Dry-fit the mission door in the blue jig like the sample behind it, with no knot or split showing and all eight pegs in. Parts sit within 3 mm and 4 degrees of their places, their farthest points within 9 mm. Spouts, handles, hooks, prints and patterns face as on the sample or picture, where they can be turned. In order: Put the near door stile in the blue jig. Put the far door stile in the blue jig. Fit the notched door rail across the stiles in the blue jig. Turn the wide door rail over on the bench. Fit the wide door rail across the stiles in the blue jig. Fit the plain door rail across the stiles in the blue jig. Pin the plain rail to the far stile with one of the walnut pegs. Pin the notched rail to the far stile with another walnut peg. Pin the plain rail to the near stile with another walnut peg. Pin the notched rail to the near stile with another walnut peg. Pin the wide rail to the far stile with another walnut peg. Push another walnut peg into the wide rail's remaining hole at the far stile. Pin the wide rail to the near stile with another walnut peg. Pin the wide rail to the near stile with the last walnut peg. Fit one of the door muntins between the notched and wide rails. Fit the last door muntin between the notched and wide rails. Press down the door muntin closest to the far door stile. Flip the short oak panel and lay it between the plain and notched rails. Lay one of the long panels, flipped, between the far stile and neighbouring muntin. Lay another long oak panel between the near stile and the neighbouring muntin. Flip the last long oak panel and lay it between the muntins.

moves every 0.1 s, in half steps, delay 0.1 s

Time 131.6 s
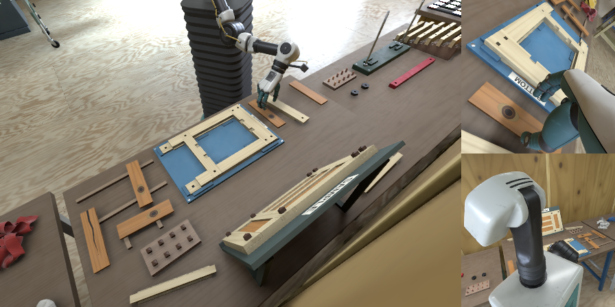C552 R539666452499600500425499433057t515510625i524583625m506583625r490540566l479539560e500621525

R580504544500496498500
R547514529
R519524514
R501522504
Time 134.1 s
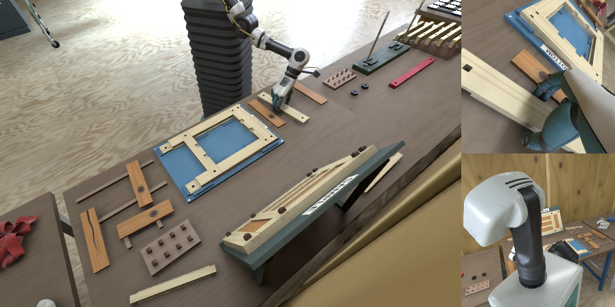C552 R550680458500600500427500432057t515510625i524583625m506583625r490540566l479539560e511617530

hold
Ri500495500m500495500
Rt500504500i500495500m500495500
Rt500504500i500495500m500495500
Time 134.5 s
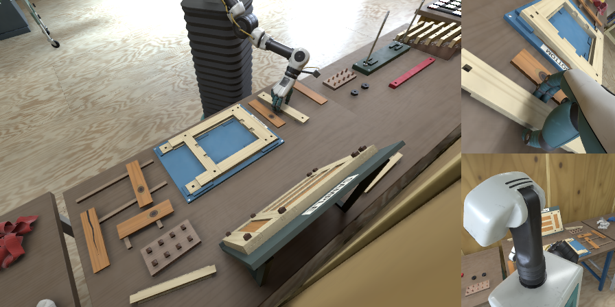C552 R550680458500600500427500432047t515515625i524577625m506577625r490540566l479539560e511617530

Rt500504500i500495500m500495500
Rt500504500i500495500m500495500
Rt500504499i500499500m500499499
Rt501512498i499496499m500496498r500500498l500501498
Rt501520496i499493498m500493497r500500497l500500497
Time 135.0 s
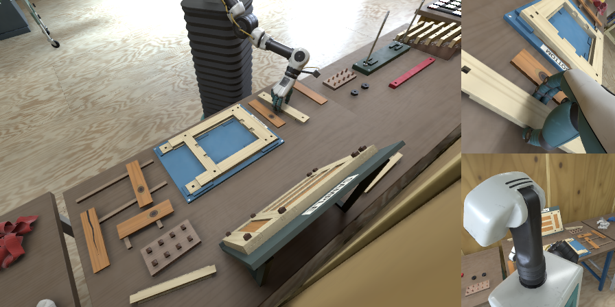C552 R550680458500600500427500432042t515517625i524573625m506574625r490540566l479539560e511617530

R500488502t502520496i499491498m500491498
R500472502t501520495i499489498m499489497r500500497l501500497
R498452502r500500497
R496434501l501501498
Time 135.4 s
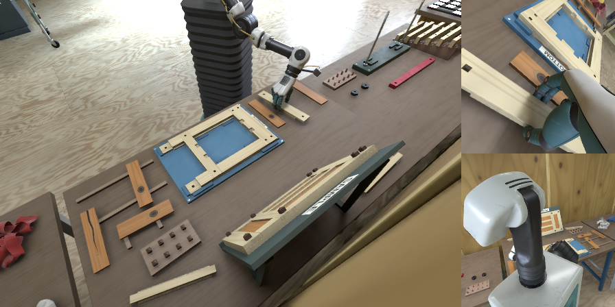C552 R550678458500600500427500432039t515519624i523573625m506573625r490540562l479539556e510618530

R487432493500494500500t502520496r500500497l500500498
R472446480500486500500
R461468471500480500500r500500497l500500498
R460484469500480500500
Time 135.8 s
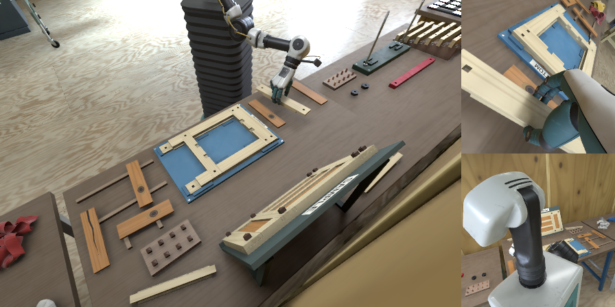C552 R546667455500600500431500428039t515519624i523573625m506573625r490540559l479539554e506620529

R474494480500486500500
R488496491t501521496r499501498l500501499
R498496502500498500500
hold
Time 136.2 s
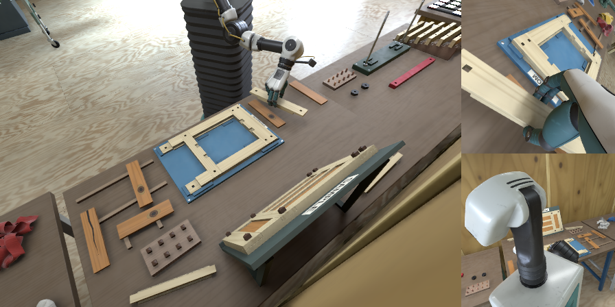C552 R542666451500600500437500423039t515519624i523573625m506573625r490541557l479540552e499622526

Rr500502499l500501499
hold
B499497499
B499492497
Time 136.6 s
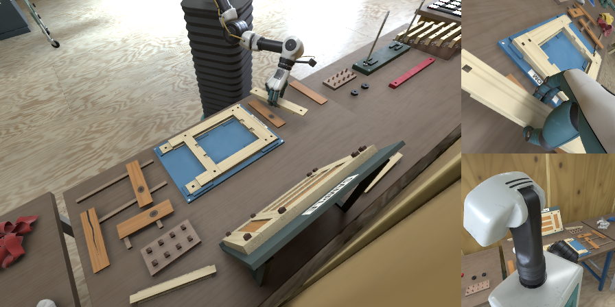C552 R542666451500600500437500422039t515519624i523573625m506573625r490542556l478541551e499622526

B498487494
B496481492
B494476490
B494471488
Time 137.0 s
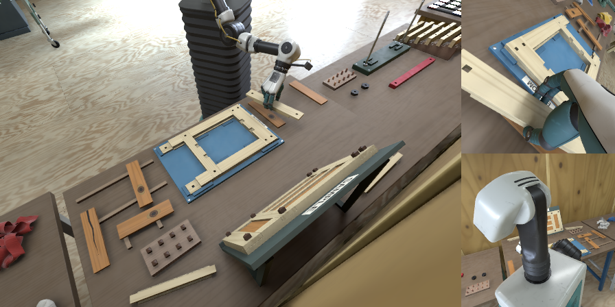C552 R536666445500600500436500424039t515519624i523573625m506573625r490542556l478541551e495622522

B493466486
B492462484
B491459483
B491456481
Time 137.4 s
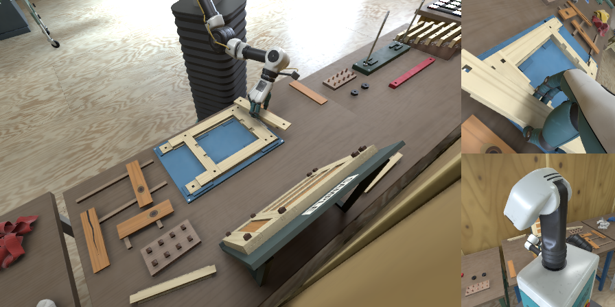C552 R517666429500600500432500427039t515519624i523573625m506573625r490542556l478541551e479622507

B490454481
B490452480
B489451479
B489450479
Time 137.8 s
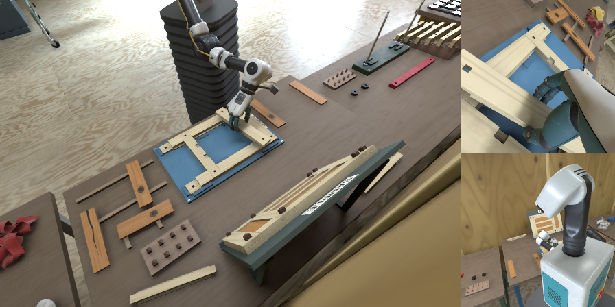C552 R498666413500600500428500430039t515519624i523573625m506573625r490542556l478541551e466622495

B489450479
B490452480
B490453480
Rt500520495 B491455481
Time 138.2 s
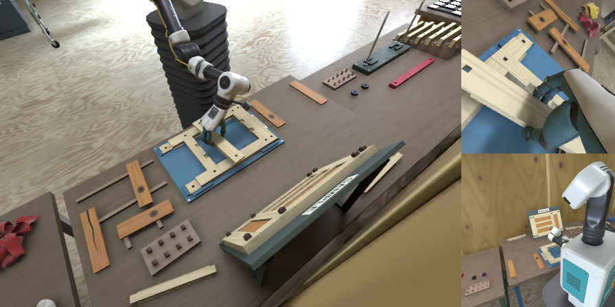C552 R470666394500600500424500435039t515519624i523573625m506573625r490542556l478541551e442622476

B491458482
B492462484
B493466486
B494469487
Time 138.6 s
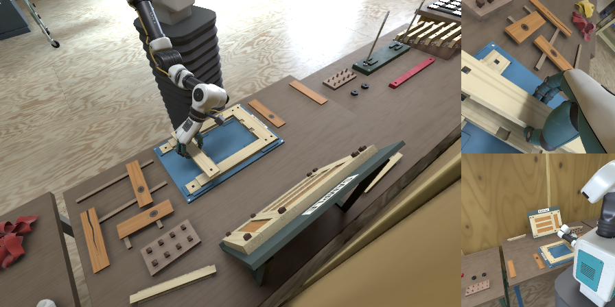C552 R450666381500600500421500439039t514519624i523573625m506573625r490542556l478541551e426622465

B494474489
B495479491
B497485494
B499491496
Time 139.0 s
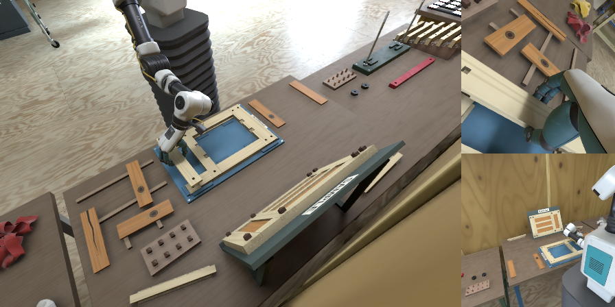C552 R439666375500600500419501441039t514519624i523573625m506573625r490542556l478541551e418622460

hold
hold
hold
hold
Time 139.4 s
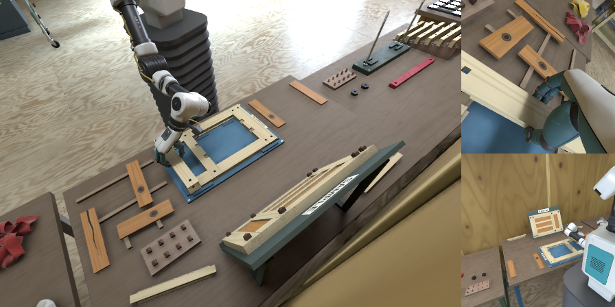C552 R438666374500600500419500441039t514519624i523573625m506573625r490542556l478541551e416622458

hold
R496502507
R499508516498498500500t502521496m500490498
R501518516
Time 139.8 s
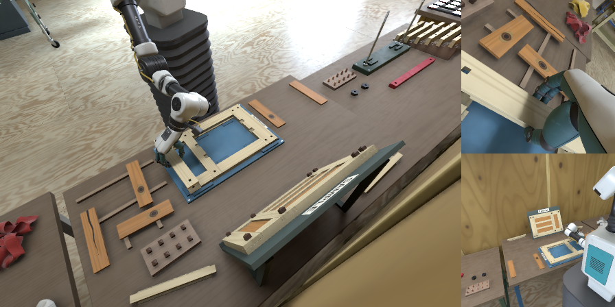C552 R437667375500600500419500441039t514519624i523573625m506573625r490542556l478541551e415622458

R500522510
R499516504
R500504502
hold
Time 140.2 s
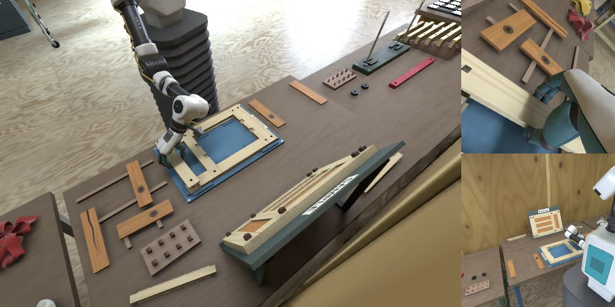C552 R437671376500600500420500441039t514519624i523573625m506573626r490542556l478541551e414624460

hold
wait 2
R502498502502502502500
R502498502502504502500
R502498502503504505500
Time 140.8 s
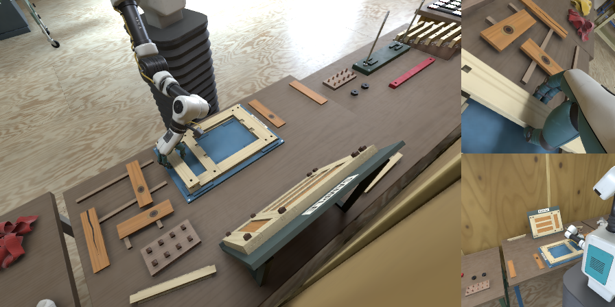C552 R437671376500600500419500441039t514519624i523573625m506573626r490542556l478541551e415624460

R499500504
R501498504502502502500t503520496m500490497
hold
hold
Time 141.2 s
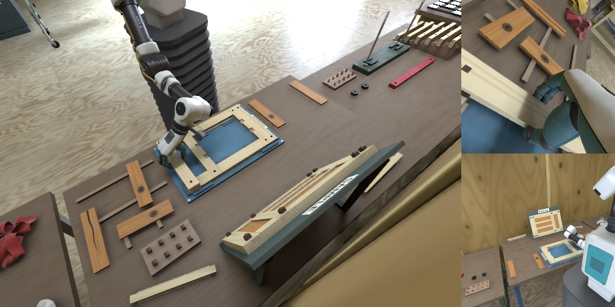C552 R438672376498600502418499443039t514519624i523573625m506573626r490542556l478541551e417623459

R500496502
hold
R500496502
R499498504500498500500
R499498504500496500500
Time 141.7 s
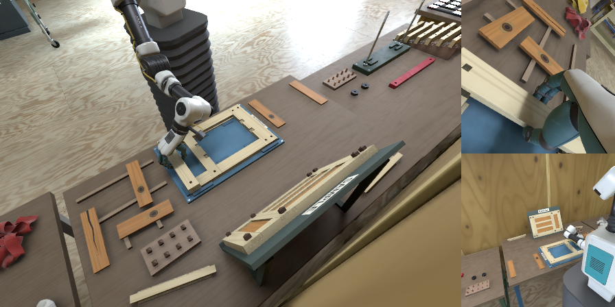C552 R438672376498600502418499443039t515519624i523573625m506573626r490542556l478541551e417622459

hold
hold
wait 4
R502494502
hold
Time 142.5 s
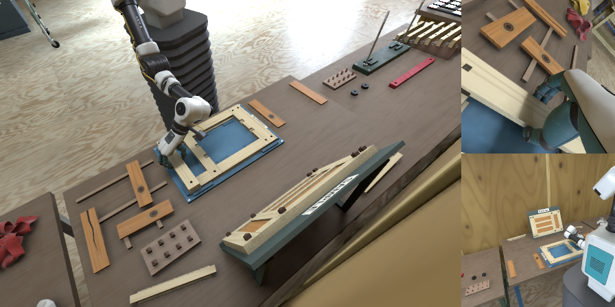C552 R438672376498600502419499441039t515519624i523573625m506573626r490542556l478541551e417623460

hold
hold
hold
R499496504
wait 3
R500504502
R500512502
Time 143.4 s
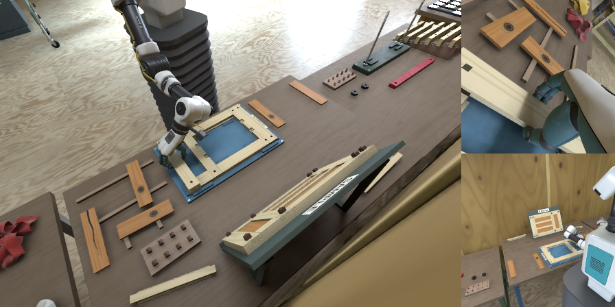C552 R438672376498600502419499441039t515519624i523573625m506573626r490542556l478541551e417623460

R499514504
R499512504
R499508504
R499506504
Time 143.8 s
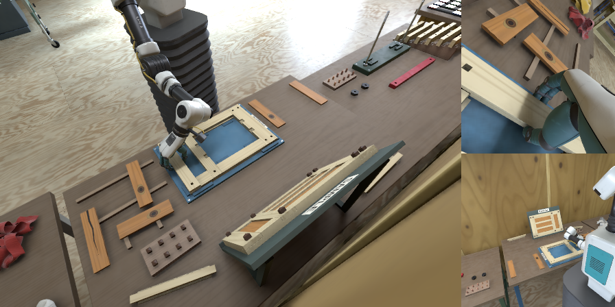C552 R438675376497600502419499441039t515519624i523573625m506573626r490542556l478541551e417623460

R499504504
R499502504
Rt500520496
hold
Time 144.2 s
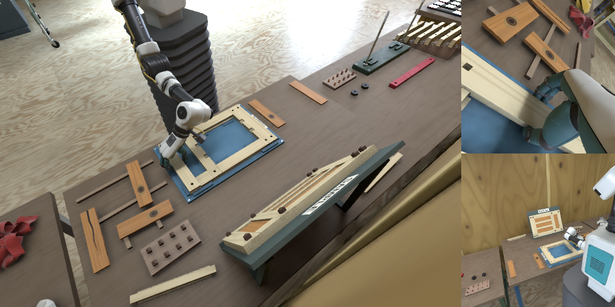C552 R438676377498600502419499441039t515519624i523573625m506573625r490542556l478541551e417623460

hold
R499502504t502529493i499486497m499486495
R499508504t502531491i499485496m499485494
R499512506t502532491i499483496m499483494
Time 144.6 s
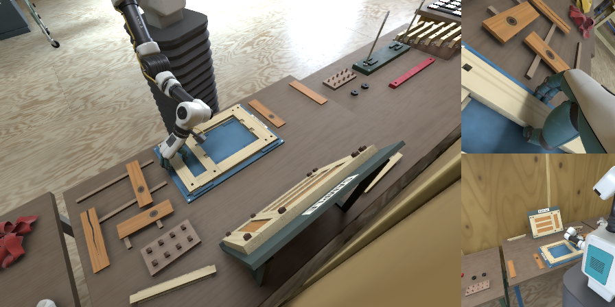C552 R438676376498600502419499441039t515519624i524573625m506573625r490542556l478541551e417623460

R499512506
R499510506500500500500
hold
hold
R500496502500500500500
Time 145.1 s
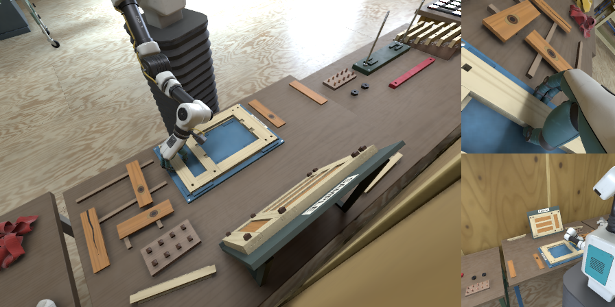C552 R438678377498600501419499442038t515519624i524572625m506572625r490542556l478541551e417623460

hold
hold
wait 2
R500496502
hold
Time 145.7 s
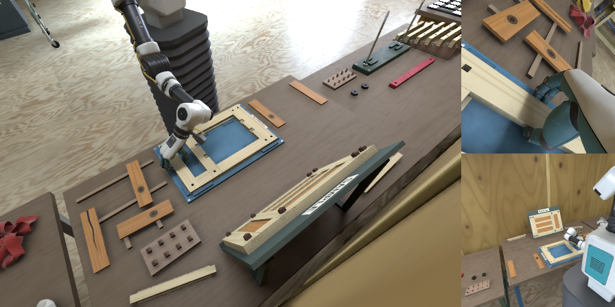C552 R438677376498600501419499442038t515518625i524572625m506572625r490542556l478541551e417623460

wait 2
Rt502527493i498487497m500488496
Rt500511498i499495499m500495499
Rt500499500i500501500m500501500
Rt500497500i501503500m500503500
Rt500495500i501505500m500505500
Rt500494500i500508500m500508500r500498503l501498502
Rt500496500m500506500r500498506l501498505
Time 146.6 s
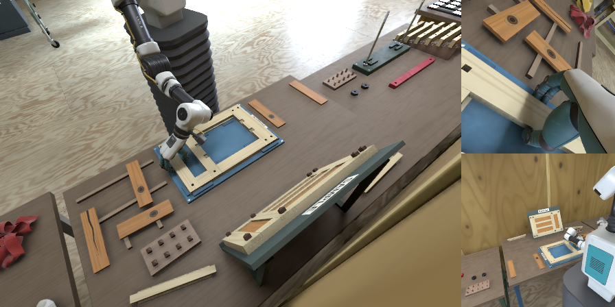C552 R438677376498600501419499442049t515513625i524577625m506577625r490542557l478541551e417623460

Rt500499500i499504500r500498506l501498505
Rr500500503l500499503
R499492504t500501500r500500502l500500502
R499486506t500501500r500500502l500500502
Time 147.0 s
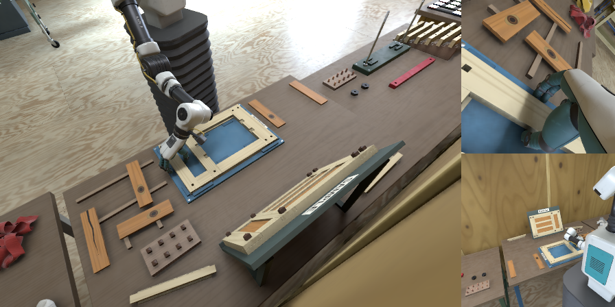C552 R438677376498600501419499442054t515512625i524581625m506581625r490540562l479539556e417623460

R499470506
R502456502r500500502l500500502
R502456500r500500502
R500466500r500500502l500500502
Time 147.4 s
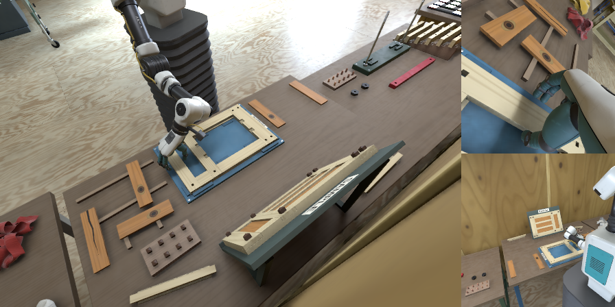C552 R438671377498600501419499442054t515512625i524581625m506581625r490540565l478539559e416623460

R500480502
hold
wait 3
Rt500495501i498506502m499490496
Rt500486501i496515501m499474482
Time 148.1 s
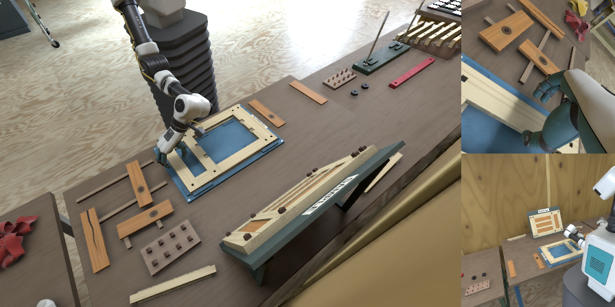C552 R438669376498600501419499442054t515512625i524581625m506581625r490540566l478539560e416623460

Rt501479499i495518500m500466464
Rt500481498i494516498m501473459
Ri495511497m501488468
Ri497505498
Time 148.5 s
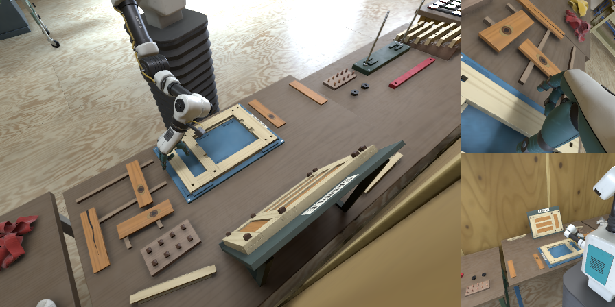C552 R438669376498600501419499442065t515493624i518601626m505546592r490540566l478539560e416623460

Rm500500493
hold
R499492504t500514501i499490501
R499484504t500516501i499483501
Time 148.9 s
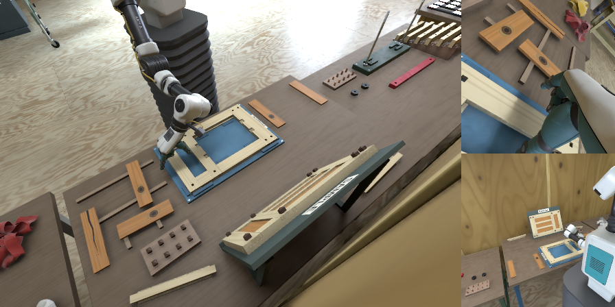C552 R438669376498600501419499442071t515489623i515605624m506544575r490540566l478539560e416623460

R500480502t500514501i500484501
R500484502t500511500i500487500
Rt500513500i500487500
Rt500513500i500487500
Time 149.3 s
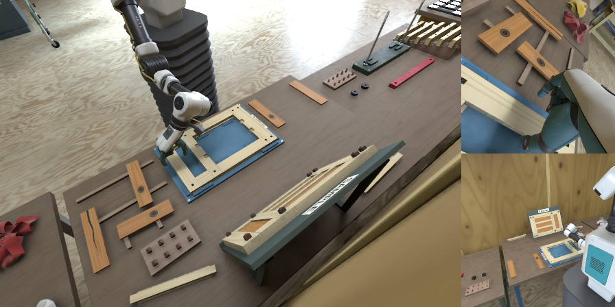C552 R438667377498600501419499442043t515507625i515585625m506544574r490540566l478539560e416623459

Rt500511500i500488500
Rt500509500i500488500
Rt500508500i500490500 B500499501
Rt500509500i500495500 B498496504
